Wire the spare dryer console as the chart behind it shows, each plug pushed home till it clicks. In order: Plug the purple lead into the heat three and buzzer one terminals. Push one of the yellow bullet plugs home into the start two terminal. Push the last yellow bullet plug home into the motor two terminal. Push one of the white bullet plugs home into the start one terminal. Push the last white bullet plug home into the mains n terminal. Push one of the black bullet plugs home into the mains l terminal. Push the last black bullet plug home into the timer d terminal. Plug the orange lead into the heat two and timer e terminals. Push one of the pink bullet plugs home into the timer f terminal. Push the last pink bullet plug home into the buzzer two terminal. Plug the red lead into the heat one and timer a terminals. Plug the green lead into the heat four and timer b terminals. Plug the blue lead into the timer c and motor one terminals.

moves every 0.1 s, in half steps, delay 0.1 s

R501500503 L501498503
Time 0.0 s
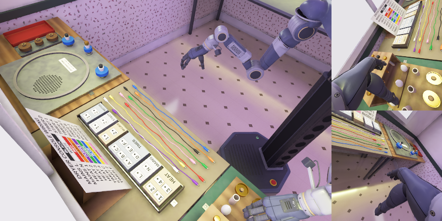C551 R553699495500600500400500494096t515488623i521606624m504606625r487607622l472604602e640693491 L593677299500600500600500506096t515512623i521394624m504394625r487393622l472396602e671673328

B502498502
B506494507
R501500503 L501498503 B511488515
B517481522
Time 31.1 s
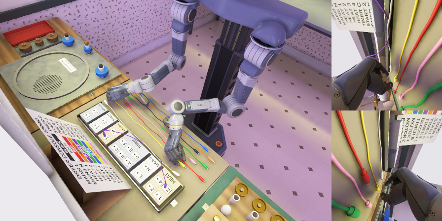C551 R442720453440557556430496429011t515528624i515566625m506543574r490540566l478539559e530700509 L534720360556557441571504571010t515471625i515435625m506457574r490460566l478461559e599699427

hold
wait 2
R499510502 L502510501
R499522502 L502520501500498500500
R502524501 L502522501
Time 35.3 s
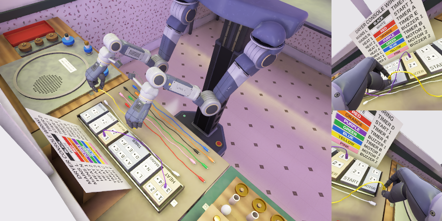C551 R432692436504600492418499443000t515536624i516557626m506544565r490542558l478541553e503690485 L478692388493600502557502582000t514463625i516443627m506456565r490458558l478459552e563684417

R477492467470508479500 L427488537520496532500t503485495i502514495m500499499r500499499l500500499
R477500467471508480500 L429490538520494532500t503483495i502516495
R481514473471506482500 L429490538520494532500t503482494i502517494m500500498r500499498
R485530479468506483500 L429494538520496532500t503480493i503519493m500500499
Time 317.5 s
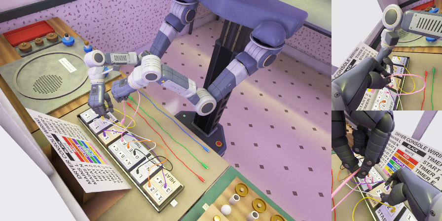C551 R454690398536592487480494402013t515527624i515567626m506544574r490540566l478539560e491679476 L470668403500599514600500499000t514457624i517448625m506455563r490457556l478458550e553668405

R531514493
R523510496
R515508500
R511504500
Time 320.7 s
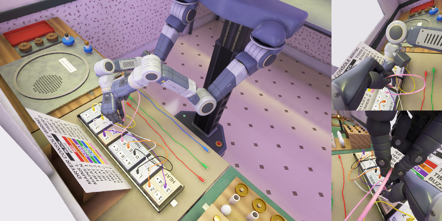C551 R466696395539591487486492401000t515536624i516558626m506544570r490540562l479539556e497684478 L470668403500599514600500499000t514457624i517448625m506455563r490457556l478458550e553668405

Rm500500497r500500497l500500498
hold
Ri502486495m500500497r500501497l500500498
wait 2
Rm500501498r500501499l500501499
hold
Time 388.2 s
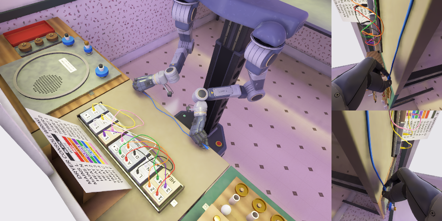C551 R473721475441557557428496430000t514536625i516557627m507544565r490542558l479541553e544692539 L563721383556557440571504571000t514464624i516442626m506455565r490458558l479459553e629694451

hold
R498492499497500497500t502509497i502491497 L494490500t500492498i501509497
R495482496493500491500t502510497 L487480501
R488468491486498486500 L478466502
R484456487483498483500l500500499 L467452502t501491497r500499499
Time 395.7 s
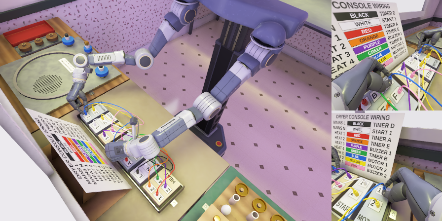C551 R417710416541582460435496424000t515537624i516557626m507545563r490543556l478542551e485675477 L460710371479581555594502534000t516464624i519444626m507455563r490457556l478458551e556667398

R504508500 L503512503
hold
hold
hold
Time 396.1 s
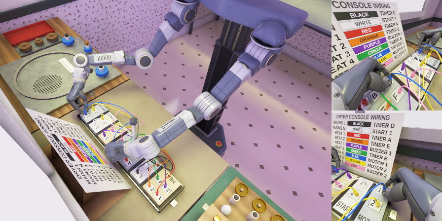C551 R417710416541582460435496424000t515537624i516557626m507545563r490543556l478542551e485675477 L460710371478580555594502534000t516464624i519444626m507455563r490457556l478458551e556667398

hold
hold
R504506500t500510497i502489497 L503506503t501484495i500517493
R504504500t500502500i500498500 L503504503t500491497i499510495m500501503r500502502l501501502
R504502500t500499500i500501500 L503502503t500501499i498499498m500500506r500501504l501502506
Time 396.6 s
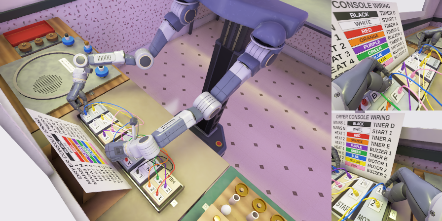C551 R417710416541582460435496424000t515537624i516557626m507545563r490543556l478542551e485675477 L460710371478580555594502534000t516464624i519444626m507455563r490457556l478458551e556667398

Rt500497500i500502499 L503500503t500505500i498493500m500502509r500502505
R504496500t500496499i500503499 L503496503t500506500i498492500m500501508r500501504
R504488500t500494499i499507499m500500502r500499501l500499501 L503490503i498493500r500500502
R504482500t500495500i499505500m500501504r500500503 L502482505t499504500i498497500r500500502l500500502
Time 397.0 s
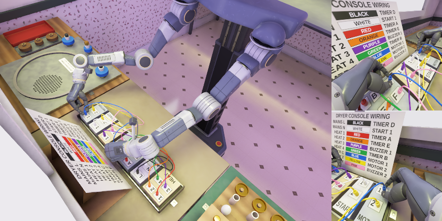C551 R417710415542582460435496424003t515534624i516560626m507545563r490543556l478542551e485675477 L459710371479581555594501534005t515468624i517439626m507457572r490459561l479460556e556668398

R504480500t500498501m500499507r500498506l500498505 L502478505500500500500t500501500i499500500r500500502
R504484501i500499500m500497506r500499503l500499504 L503482503t500499500r500500502l500500502
R502490501m499499506r500497504l501498504 L503488503r500500502
Rm499499504r500499505l501498503 Lr500500502
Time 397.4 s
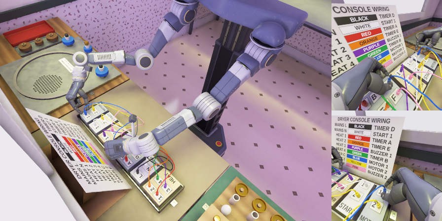C551 R417706415541582460435496424009t514530625i515565626m507544569r490541561l478540555e485675477 L459706372479581555594501534009t515471624i515437625m507457574r490459564l478461558e556668398

Rl501499503
R504498501t500500499m500500502r500500502 Lr500501501
Rr500500501
Rt501506500i501494500l500501501 Lt500497500i500504500
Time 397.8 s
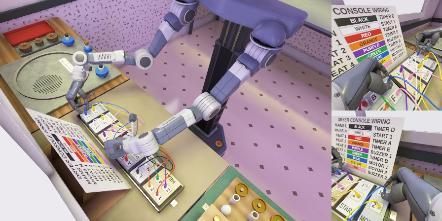C551 R417706415542582460435496424008t515530625i515563626m506543573r490540565l479538558e485675477 L459706372479581555594501534008t515470624i515437625m507457574r490459565l478460559e556668398

Rt501505500 Lt500496500
R502500501t500505500i500493500 L503500503t500496500i501505500
Rt500505500i501493500 Lt500496500i501505500
Rt500505500i501493500 L503500503t500496500i501505500
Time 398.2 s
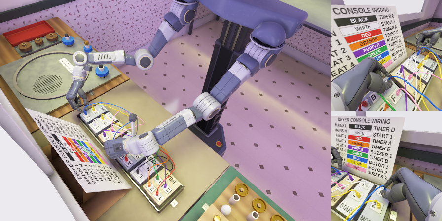C551 R417706415542582460435496424001t515535624i516558626m506543574r491540566l479539559e485675477 L459706372479581555594501534003t515466624i516441625m507457574r490460566l478460559e556668398

R504500501i501495499 Lt500496500i501505500
Rt500503499i501494498 L504500501t499496500i500505500
Rt501510497i502488496m500500498r500500498l500500499 Lt500499499i500502499
Rt501514495i502484494m500500497r500500497l500500497 Lt501494498i501506497m500500499r500500499l501500499
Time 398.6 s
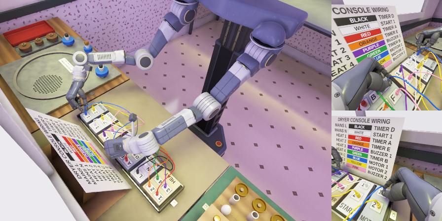C551 R417706415542582460435496424000t515537625i517555626m506543574r491540566l479539559e485675477 L459706372479581555594501534000t515463625i517445626m507457574r490460566l478460559e556668399

Rm500500497l501500497 Lt501487496i502513495m500500497r500500497l501500497
Rm500500497r500500497 Lt501486496i502514496
Rm500500497r500500497l501501498 Lm500500497r500500497
Rm500500497l500500498 Lm500500497r500500497l500500498
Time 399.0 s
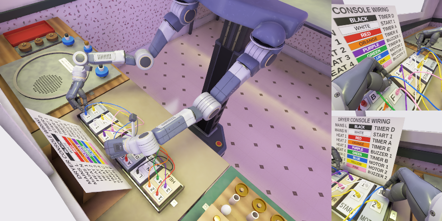C551 R417706415542582460435496424000t515537625i516553626m506543571r491540563l479539556e485675477 L460706372479581555594501534000t515462624i516446626m507457571r490460563l479460557e556668399

Rm500500497r499500497l500500498 Li502513495m500500497l500500498
R499502497m500500497r499500497l500500498 L503504499t501486496m500500497r500500497l500499498
R497504497 L501506496
R500510500m500500497r500501498l500501498 L501510498m500500497r500499497l500499498
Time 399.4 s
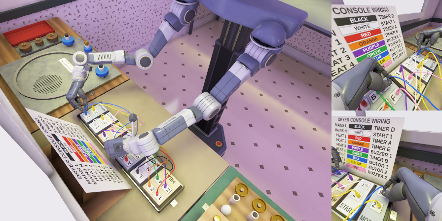C551 R417706415542582460435496424000t515537625i516553626m506543567r490540559l479540554e485674477 L459706372479581555594501534000t515463625i516447626m507457568r490460560l479460554e556668398

R502516501 L502516501
R504522501 L504524501
R504526500m500501498r500501499l500501499 L506528502m500499498r500499498l500499498
R504530500 L505530504
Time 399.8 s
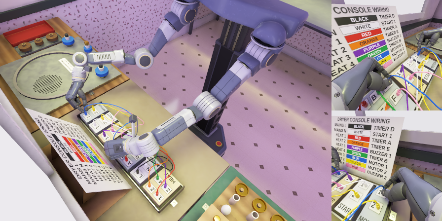C551 R417707415541582460435495424000t517537625i516553626m506544564r490541558l478541552e484674477 L459707371478580555594502534000t517462625i516446626m507457565r490459558l478459553e556667398

R504528500 L505534504
R504526500t499513496i503486495m500501500r500501499 Lm500499499r499498499
Rt498509497i502490497m500500501r500501500
Rm500500503r500501501l501499501
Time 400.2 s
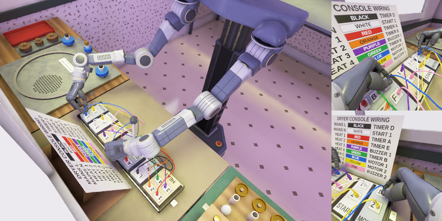C551 R416708415541582459435495424000t518537625i516553626m506545563r490541557l478542551e484674477 L459708371477580555594503534000t517462625i516446626m507456564r490458556l478458551e556667398

hold
Rm500499503r500500502
R506516500t497506498i500496498m500499503l500500502 L503516503501500498500t498492497i501508497m500500502r500501502l500501501
R506508502500500500500t497498499i499505500m500500506r500499502l500499503 L503508503t498501499i500497499m500503505r500501503l501501503
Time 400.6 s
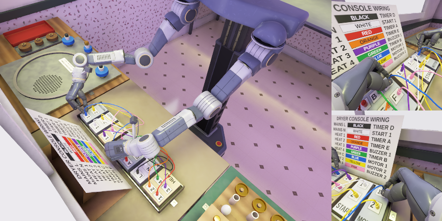C551 R416708415541582459435495424000t518536625i517552626m506544566r490542558l479541552e484674477 L459708371477580555594503534000t517462625i516446626m507455563r490457556l478458551e556667398

R504504501t497493500i498511500m500499507r500498506l501498504 L504502501500500500500t498508499i499490499m500501509r500502508l501503506
R504500501t497493500i498513499m500500506l500499506 L504500501t498509500i499489500r500501505l501502507
Rt497494500i498513497 L504496501t497509500i498489500m499500505
R504490501i499506499r500500502 L504490501t498504500i499495500m499500502r500500502
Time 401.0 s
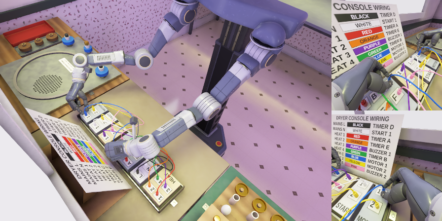C551 R416709415541581459435495424006t516531625i516560626m506543573r490540563l479539557e485675477 L459709371478580556594503534006t516468624i516439625m507457571r490459562l479461556e557668398

R499484508t500499500r500500502 L509484495t499500500i500499500m500500502r500500502l500500502
R493472512t500501500i500499501 L512472487t500499500
R490450520501500503500e488484493 L516450481496498499500m500500501r500500502
R496432526505500504500 L525432482494498498500i500501500
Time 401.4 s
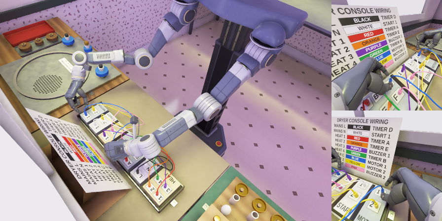C551 R415706417541582459435495424012t515528625i515566625m506544574r490540566l478539560e484674477 L460705369477580556594503534011t514472624i515434625m506456574r490459564l478461560e557668398

R519426527509502506500i500499500 L537426504491496496500r500501501
R546428525510502508500 L546430529489494496500
R565436526510502508500 L555438546488494493500
R572444531512500509500 L562444551488494493500
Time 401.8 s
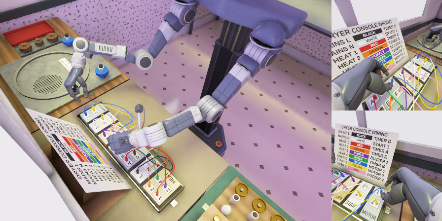C551 R418691422536585463434496425010t515529625i515565625m506544574r490540566l478539560e487675476 L467690370478584549593503537011t515472624i515435625m506457574r490460566l478461560e561673399

R574448532512500509500 L563448553488494493500
R575452532512500509500 L563452553488494491500
R577458533512500507500 L566458555487494490500
R576466535510500506500 L567466553487494490500
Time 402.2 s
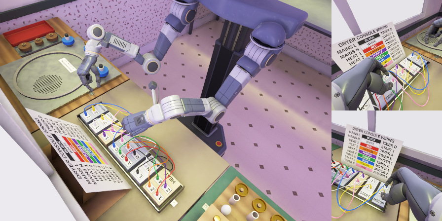C551 R434679430529591470433497426010t515529625i515565625m506544574r490540566l478539560e494681476 L481679380480590539590502543011t515472624i515435625m506457574r490460566l478461560e567681404

R567500531510500508500 L558500545488494491500
R551536523512500509500 L544536535488494491500
R532550513512500507500 L525550523488494491500
R515546506510500506500 L511546511490496492500
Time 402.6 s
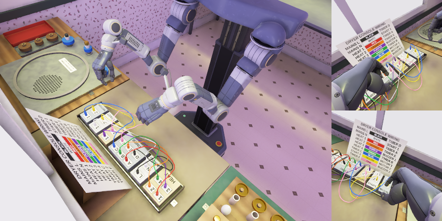C551 R448679436522595477433498426010t515529625i515565625m506544574r490540566l478539560e502688480 L494679390484595528588501547011t515472624i515435625m506457574r490460566l478461560e573687410

R506534502507500505500 L505536504493498495500
R504522501 L503522503
L503508503498500499500
L504502501
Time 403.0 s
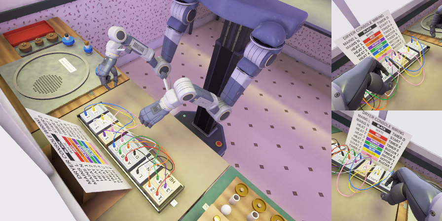C551 R450687437519597482432500426010t515529625i515565625m506544574r490540566l478539560e507691484 L495687391487596523587500549011t515472624i515435625m506457574r490460566l478461560e577691413

R502500501
R502500501
hold
hold
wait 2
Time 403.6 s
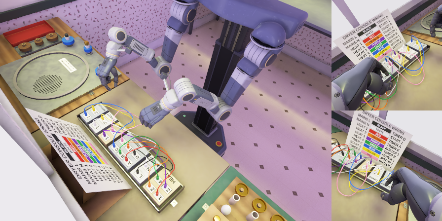C551 R450687437519597482432500426010t515529625i515565625m506544574r490540566l478539560e508692484 L495687391487597522587500549011t515472624i515435625m506457574r490460566l478461560e577691414

L500498500
hold
hold
L502500501
hold
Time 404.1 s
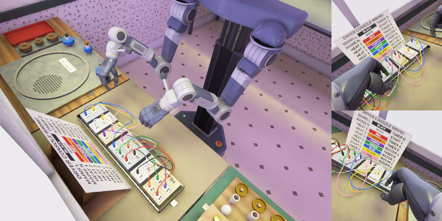C551 R450687437519597482432500426010t515529625i515565625m506544574r490540566l478539560e508692484 L495687391487597522587500549011t515472624i515435625m506457574r490460566l478461560e577691413

hold
hold
hold
hold
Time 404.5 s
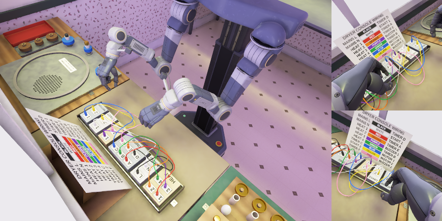C551 R450687437519597482432500426010t515529625i515565625m506544574r490540566l478539560e508692484 L495687391487597522587500549011t515472624i515435625m506457574r490460566l478461560e577691413

hold
hold
hold
hold
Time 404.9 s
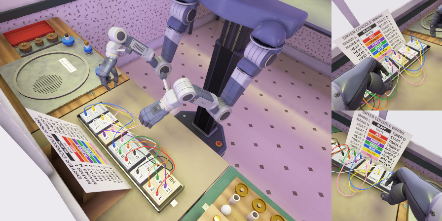C551 R450687437519597482432500426010t515529625i515565625m506544574r490540566l478539560e508692484 L495687391487597522587500549011t515472624i515435625m506457574r490460566l478461560e577691413

done
